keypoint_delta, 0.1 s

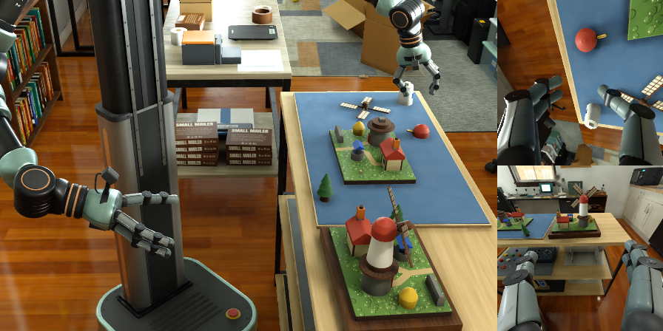R -145 672 872, 96 29 2, 4 -3 -100, 126, tips 0 -75 146, 12 74 147, -12 74 147. L 484 739 1572, 29 96 4, -94 27 20, 53, tips 0 35 145, 12 -34 147, -12 -35 147. Base. Camera 862, 0 53 85, 100 0 0

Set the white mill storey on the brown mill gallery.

R500500500 L515498544478496519473514518t500500500i500500500m500499500 B500500500
